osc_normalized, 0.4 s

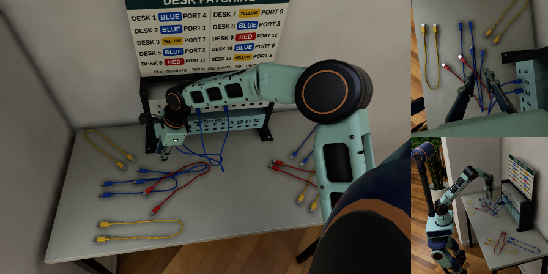R 483 395 146, 4 32 -95, 95 28 13, 27. Base. Camera -2 252 820, 64 -1 -77, 1 -100 2

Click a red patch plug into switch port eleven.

[-0.124, 0.126, -0.118, 0.101, 0.201, 0.391, 0.61, 0.000, 0.000, 0.000]
